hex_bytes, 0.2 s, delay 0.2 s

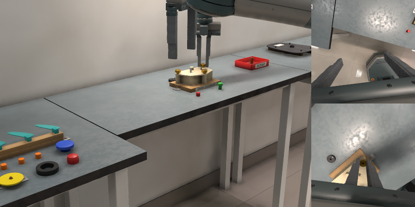R 187 419 1681, 0 100 0, 99 0 -15, 20. L 75 262 1216, 0 100 0, 44 0 90, 128. Camera 491, 0 33 94, 100 1 0

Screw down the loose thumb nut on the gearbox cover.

8008008008027FF808BC7800800800800800800000
